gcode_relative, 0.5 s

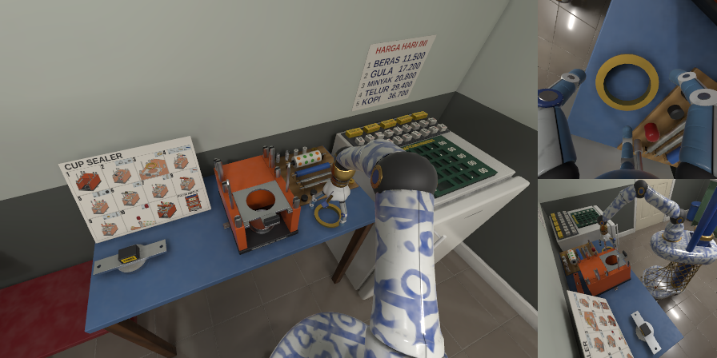R 601 118 816, 0 0 -100, 76 65 0, 126, tips 0 -71 147, 62 36 147, -62 36 146. Base. Camera 17 176 1540, 66 21 -72, 31 -95 0

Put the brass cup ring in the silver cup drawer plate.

G91 G1 X0.1 Y0.1 Z-35.9 A0.0 B0.0 C0.0 S113.3
M100 (thumb) 0.0 6.1 0.0
M100 (index) -7.0 -3.7 0.5
M100 (middle) 7.3 -4.0 0.7
